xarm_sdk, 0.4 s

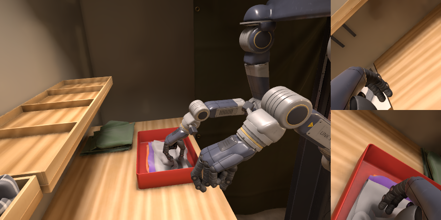R 432 -164 88, -4 1 -100, 97 -22 -4, 22, tips 15 28 124, 23 65 126, 6 65 125, -10 40 66, -21 39 59. L 393 209 252, 11 -1 -99, -99 11 -11, 32, tips 15 -23 124, 24 -70 125, 6 -70 125, -10 -41 66, -21 -39 59. Base. Camera 529 587 596, -8 -93 -35, -99 11 -6
right.set_servo_cartesian([431.7, -164.4, 87.8, -177.5, 0.1, 77.0])
right.set_gripper_position(198)
right.move_thumb(15.0, 27.9, 124.2)
right.move_index(23.2, 65.1, 125.7)
right.move_middle(6.4, 65.3, 125.3)
right.move_ring(-9.9, 40.2, 66.3)
right.move_little(-21.1, 39.5, 59.4)
left.set_servo_cartesian([393.4, 208.5, 252.3, -173.9, 0.0, -96.3])
left.set_gripper_position(286)
left.move_thumb(15.0, -23.0, 124.1)
left.move_index(23.8, -70.3, 125.3)
left.move_middle(6.2, -70.4, 125.4)
left.move_ring(-10.2, -40.6, 65.7)
left.move_little(-21.0, -38.9, 59.4)
base.move(0.0, 0.0, 0.0)

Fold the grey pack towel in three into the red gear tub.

right.set_servo_cartesian([438.2, -168.6, 102.8, -171.0, 0.0, 77.1])
right.set_gripper_position(199)
right.move_thumb(14.4, 28.3, 124.3)
right.move_middle(6.6, 65.1, 125.4)
right.move_ring(-10.0, 40.6, 65.6)
right.move_little(-20.8, 39.5, 59.4)
left.set_gripper_position(289)
left.move_thumb(15.1, -22.4, 124.5)
left.move_middle(6.3, -69.7, 125.1)
left.move_ring(-10.3, -40.6, 65.4)
left.move_little(-20.6, -39.0, 59.4)
